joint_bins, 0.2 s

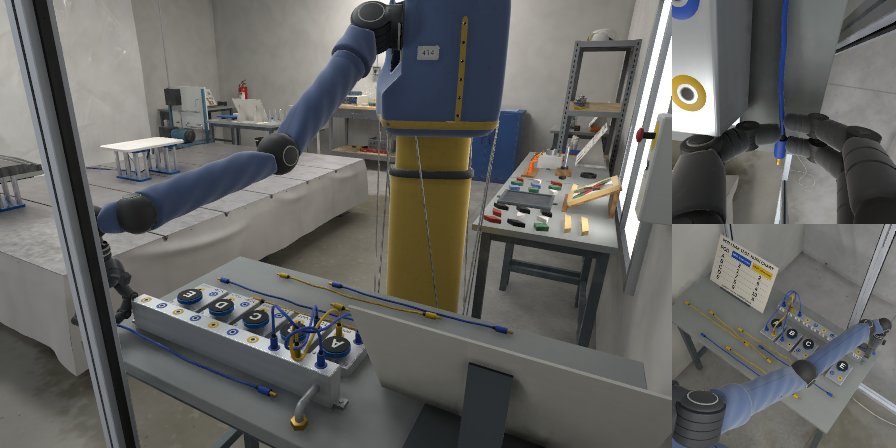R joints 43 22 25 38 27 -85 -44, 851 -774 26, -1 1 -100, 96 -27 -1, 3, tips 0 -15 158, 15 9 159, -15 13 160. Torso joints 924. Base. Camera 1641 -108 605, -93 -15 -34, -16 99 0

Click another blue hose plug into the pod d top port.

119 126 121 160 136 110 126 0 128 129 128 128 128 128 128 127 128 128 128 128 128
